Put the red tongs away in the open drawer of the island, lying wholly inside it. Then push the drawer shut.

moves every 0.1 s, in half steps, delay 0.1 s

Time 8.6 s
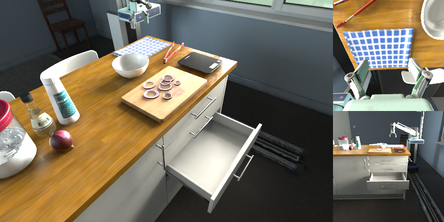C542 R456606552500600500435500424096e453556576

hold
R511504503500508500500
R528508505500518500500
R551516510500534500500
R571522513500550500500
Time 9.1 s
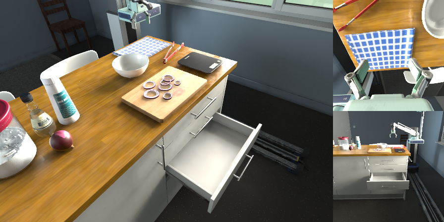C542 R460607553500600500428500431096e457557576

R585528515500562500500
R597530518500568500500
R599530520500572500500
R602530520500572500500
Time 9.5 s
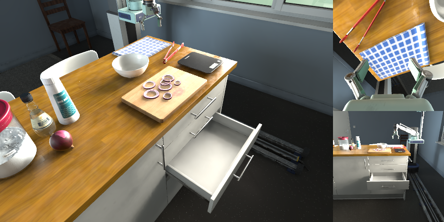C542 R477613555500600500407500464096e471561579

R602530520500572500500
R602532517500572500500
R598530519499570499500
R591528518499566499500
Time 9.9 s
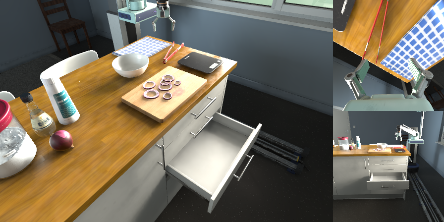C542 R495618559499600500400499508096e487566582

R574522515500554497500
R557518510501540499500
R534512505501524499500
R517506502500512500500
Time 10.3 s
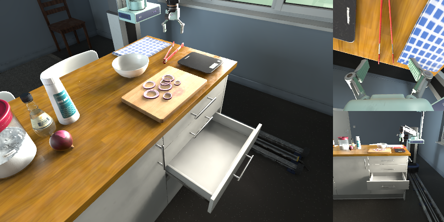C542 R506622561500600500406500535096e497569583

hold
hold
R499502499500500500474
R497512489
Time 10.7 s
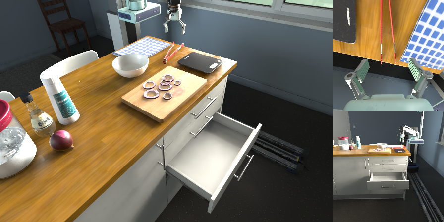C542 R507622561500600500407500537096e498569584

R492524476500502500500
R488542461
R486556451500502500500
R488566455500502500500
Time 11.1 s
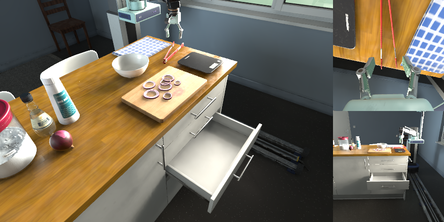C542 R505628555500600500407500538070e496575578

R491570463
R494564478500502500500
R495558487
R498548496
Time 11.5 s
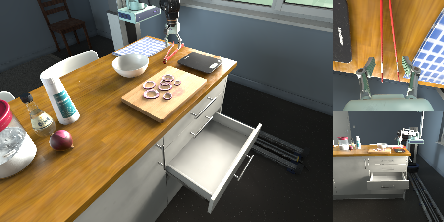C542 R503640550500600500408500539070e495586573

R500538500
R500524500
hold
hold
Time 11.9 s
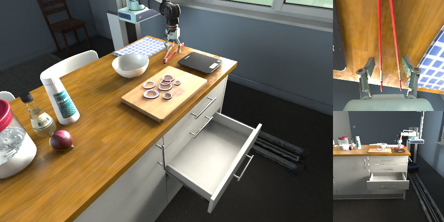C542 R503645550500600500408500539070e495590573

R499500501500500500460
R500500500500500500460
R500500500500500500460
R500500500500500500460
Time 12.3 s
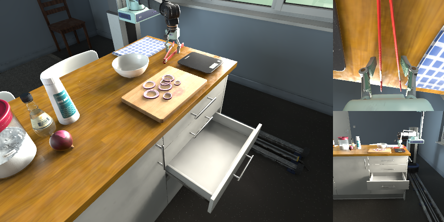C542 R503645550500600500408500539042e495590573

R500502500500500500490
R500502500500500500490
R500502500500500500490
R500500500500500500490
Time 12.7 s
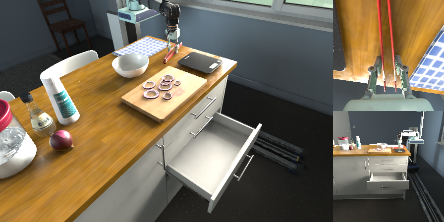C542 R503645550500600500408500539030e495590573

R500500500500500500490
R500500500500500500490
R500500500500500500490
R500500500500500500493
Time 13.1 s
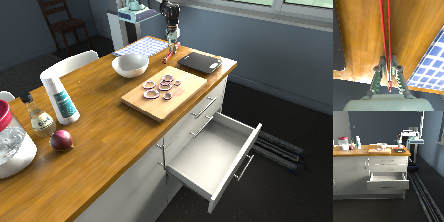C542 R503645550500600500408500539014e495590573

R500500500500500500493
R500500500500500500494
R500496500500500500495
R500478500500500500495
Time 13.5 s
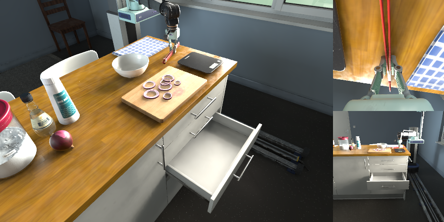C542 R503645550500600500408500539010e495590573

R501452499
R503420494
R507398487
R512392476
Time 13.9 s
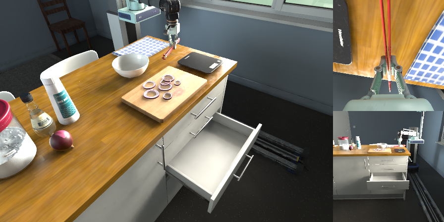C542 R504633549500600500408500539010e495580572

R519398466
R519420463
R516444469
R509468481
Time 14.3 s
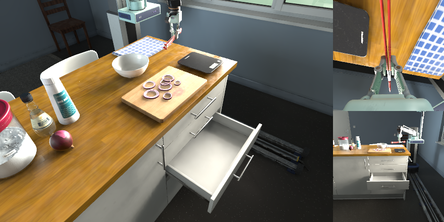C542 R507618543500600500408500539010e498566566

hold
hold
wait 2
B502500499
B505500498
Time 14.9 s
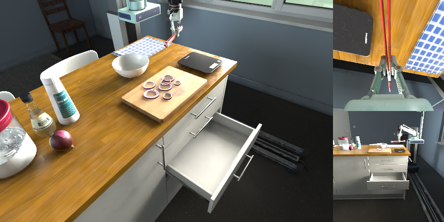C542 R507616542500600500408500539010e499564565

B508500496
B511500495
B515501493
R500500500 B518501491
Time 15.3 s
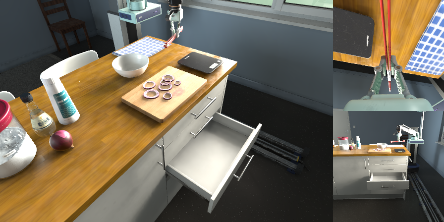C542 R507616538500600500408500540010e499564561

B521500490
B524501489
B528502487
B531502485
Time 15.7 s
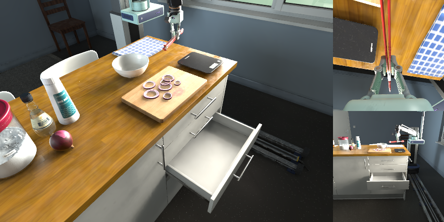C542 R507616530500600500410500543010e500564551

B534502484
B537503483
B541504482
B544504480
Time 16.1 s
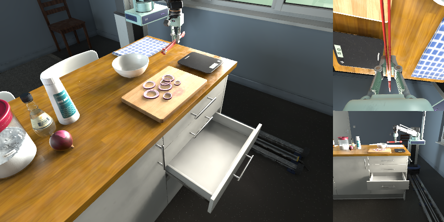C542 R507616516500600500412500547010e501564538

B546505479
B549507478
B552508477
B554509475
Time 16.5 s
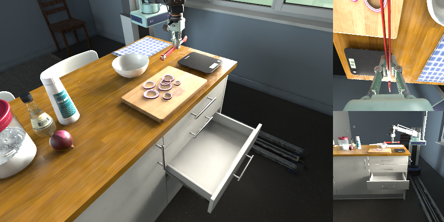C542 R507616499500600500415500553010e503564520

B556511474
B559513473
B561514473
B563515472
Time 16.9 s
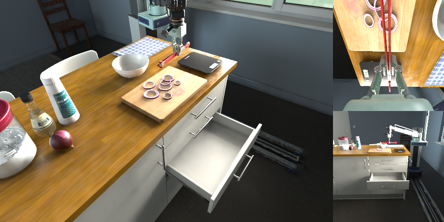C542 R508616479500600500420500559010e505564501

B564517471
B566520470
B567522470
B568524470
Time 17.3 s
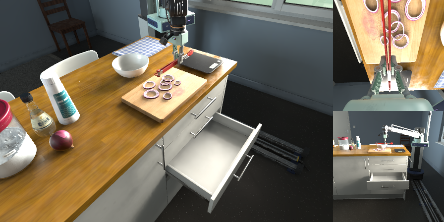C542 R508616459500600500425500566010e508564480

B569526469
B569527468
B569529468
B569532468
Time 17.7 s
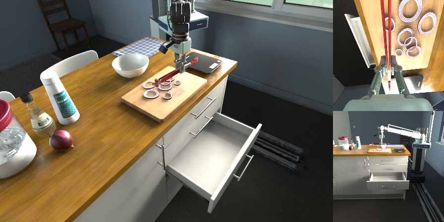C542 R509617438500600500432500573010e511564460

B569534468
B568535468
B567536468
B566538468
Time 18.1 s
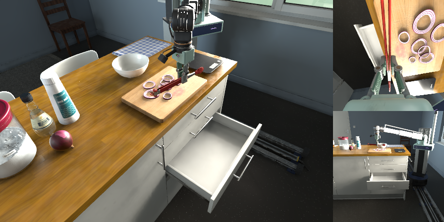C542 R510616420500600500439500579010e515564441

B564540468
B563541468
B561541468
B559542469
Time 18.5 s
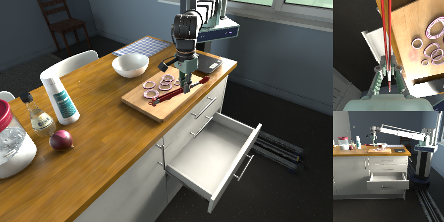C542 R512616404500600500447500585010e518564425

B557543470
B555544470
B552544471
B550543471
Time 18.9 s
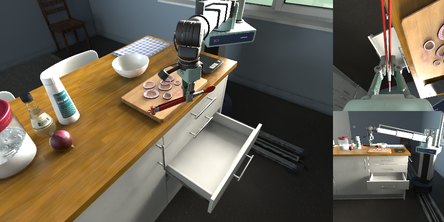C542 R513617391500600500455500589010e522564412

B547543472
B545543473
B542542474
B539541475
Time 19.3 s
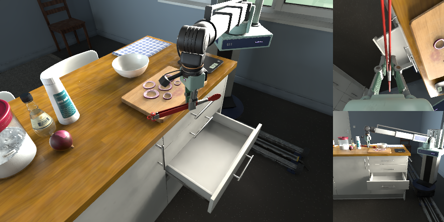C542 R515616381500600500463500593010e526564402

B537539476
B535538477
B532537478
B529535479
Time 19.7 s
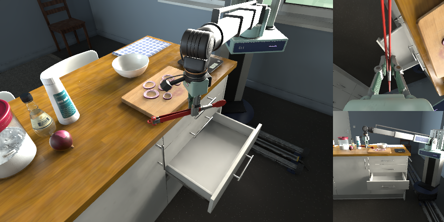C542 R517617374500600500470500595010e529564395

B526533480
B524531482
B522529483
B520527485
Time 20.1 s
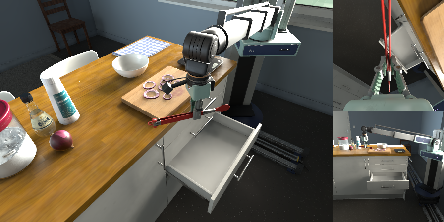C542 R518616370500600500475500597010e532564390

B518524486
B515522487
B513520489
B512517491
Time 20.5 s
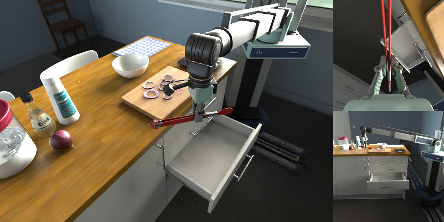C542 R519617368500600500479500598010e533564387

B510514492
B507511493
B505508495
B504506497
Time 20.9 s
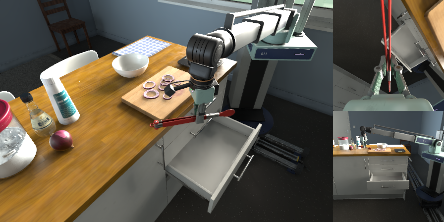C542 R520616367500600500482500598010e534564386

hold
hold
hold
hold
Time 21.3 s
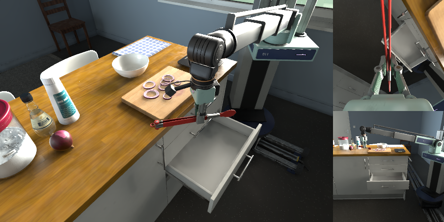C542 R520616366500600500482500598010e534564386

hold
R507516513500496500500
R516536527500492500500
R529564545500486500500
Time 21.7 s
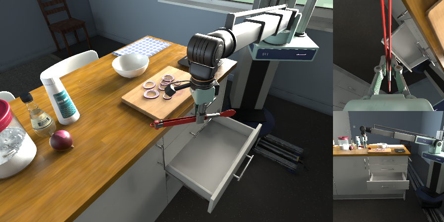C542 R520618367500600500481500598010e536567388

R538580556500484500500
R545594565500480500500
R547598570500480500500
R547602572500478500500
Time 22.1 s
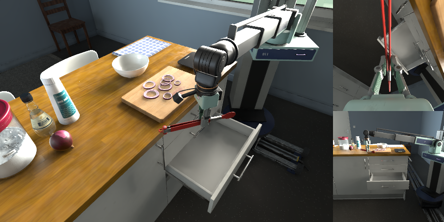C542 R527633377500600500470500596010e543581398

R547602572500478500500
R548602571500478500500
R548602571500478500500
R548602571500478500500
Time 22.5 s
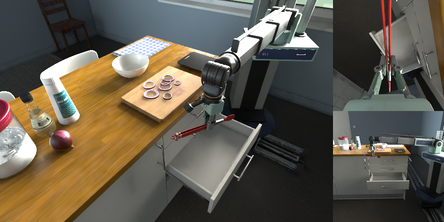C542 R536651390500600500458500591010e552598411

R547602572500478500500
R548602571500478500500
R548600571500478500500
R548602571500478500500
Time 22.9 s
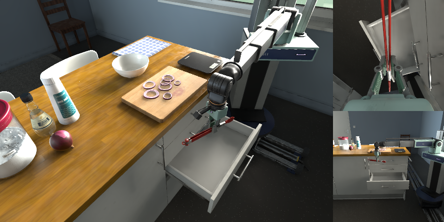C542 R545670403500600500446500584010e561614424

R547602572500478500500
R547602572500478500500
R548602571500478500500
R547602570500480500500
